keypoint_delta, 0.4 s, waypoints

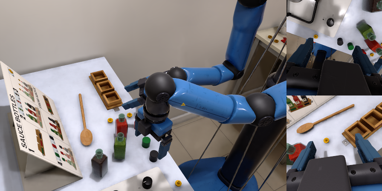R -1 764 787, -82 58 4, 5 0 100, 94. L 77 653 482, 0 100 0, -65 0 76, 94. Base. Camera 876, 6 69 72, 100 -8 0

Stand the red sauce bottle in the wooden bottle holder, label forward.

R556509457521503488486504443 L501499500500500500500500500
